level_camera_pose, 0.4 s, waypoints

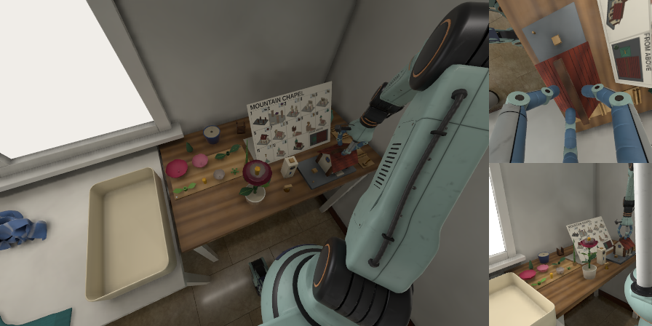R 423 609 468, -4 100 2, 50 0 87, 40, tips 0 -28 146, 24 14 146, -24 14 146. Base. Camera 763, 0 84 54, 100 0 0
R606652367496600502550500587040t500500500i500500500m500500500 B500500500

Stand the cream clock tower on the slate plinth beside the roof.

R601642366495600502558501582049t500493500i506503500m494503500
